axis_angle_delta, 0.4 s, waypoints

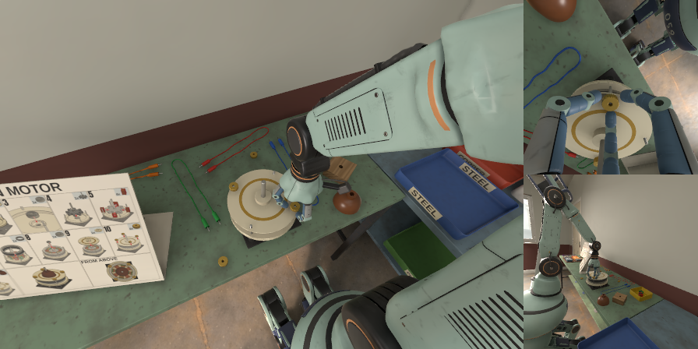R 249 -11 107, 0 0 -100, -39 92 0, 33, tips 0 -24 146, 21 12 147, -21 13 147. Base. Head -25 55. Camera 46 179 623, 52 -24 -82, -42 -91 0

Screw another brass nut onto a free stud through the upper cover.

position: 0.0 0.1 0.0; rotation: 0.00 0.00 1.00 48.0; gripper: 3.3; index: 0.0 0.0 0.0; middle: 0.0 0.0 0.0
base: 0.0 0.0 0.0
head: -0.2 -0.1
